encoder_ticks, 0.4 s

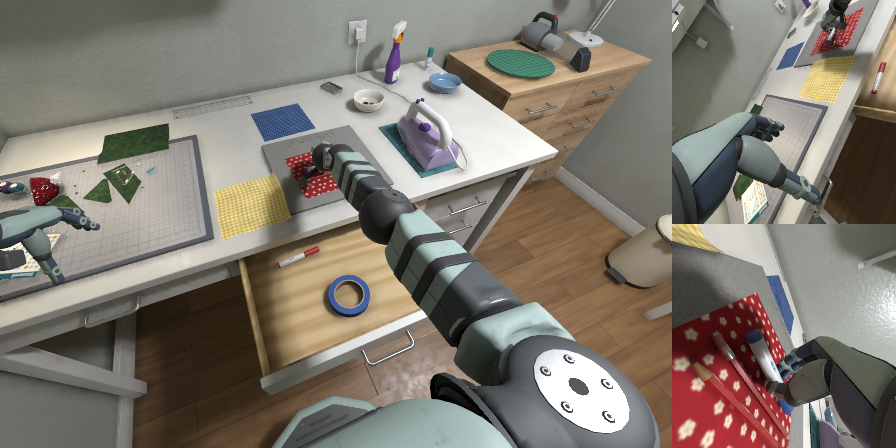R joints 77 6 107 11 21 25 -118, 780 -252 152, 24 -32 -92, 97 3 24, 11, tips 12 26 104, 16 50 105, 3 50 105, -10 45 102. L joints 153 54 36 111 46 -12 -53, 505 269 355, -1 -1 -100, -94 35 0, 81, tips 13 10 103, 18 -89 104, 3 -89 105, -11 -90 102. Torso joints 729. Base. Head -22 52. Camera 125 -27 735, 57 -23 -79, -37 -93 0
2919,2111,3271,2168,2286,2333,709,11,12,26,104,16,50,105,3,50,105,-10,45,102,3794,2657,2457,3316,2573,1907,1442,81,13,10,103,18,-89,104,3,-89,105,-11,-90,102,729,0,0,2048,1799,2639

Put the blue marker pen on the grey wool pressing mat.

2899,2110,3391,2170,2233,2367,581,0,13,41,99,16,38,101,4,45,103,-10,44,101,3795,2653,2460,3311,2576,1900,1443,81,13,10,103,18,-89,104,3,-89,105,-11,-90,102,726,0,0,2048,1798,2639
